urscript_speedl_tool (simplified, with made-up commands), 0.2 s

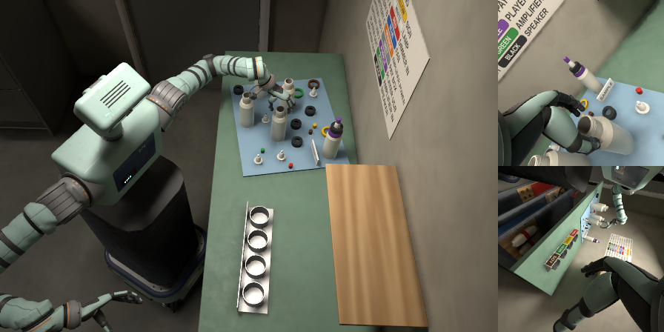R -305 1058 240, 76 53 -37, 44 0 90, 81, tips 13 -10 103, 18 89 104, 3 90 105. L 120 1127 1005, 0 100 0, -99 0 11, 50, tips 13 -10 105, 20 -73 105, 5 -72 105. Base. Camera 1306, 0 83 55, 100 0 0

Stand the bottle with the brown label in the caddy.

right: speedl(in_tool([0.000, 0.000, 0.000, 0.00, 0.00, 0.00]), a=5)
right: rq_move(0)
right: set_thumb([0.000, 0.000, 0.000])
right: set_index([0.000, 0.000, 0.000])
right: set_middle([0.000, 0.000, 0.000])
left: speedl(in_tool([-0.004, 0.000, 0.070, 0.00, 0.00, 0.00]), a=5)
left: rq_move(91)
left: set_thumb([-0.005, 0.075, 0.005])
left: set_index([0.000, -0.020, -0.002])
left: set_middle([0.000, -0.030, 0.005])
set_base([0.000, 0.000, 0.00])
